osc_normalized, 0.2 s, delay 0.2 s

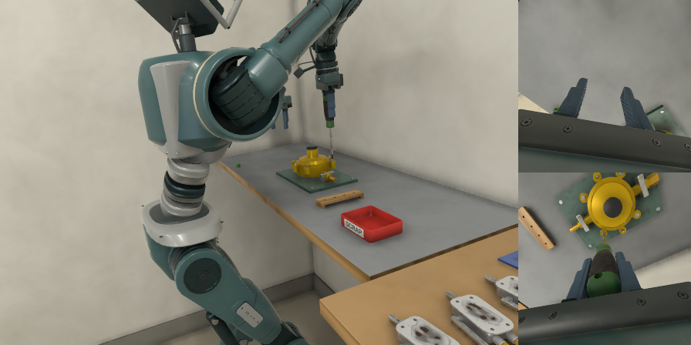R 456 29 216, 2 -1 -100, 38 93 0, 33. L 483 402 134, 0 0 -100, 50 -87 0, 50. Base. Camera -234 -866 380, 41 87 -29, 88 -45 -11

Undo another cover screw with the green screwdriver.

[-0.001, 0.000, -0.035, 0.001, -0.001, 0.151, 1.00, 0.000, 0.000, 0.000, 0.000, 0.000, 0.000, 0.08, 0.000, 0.000, 0.000]
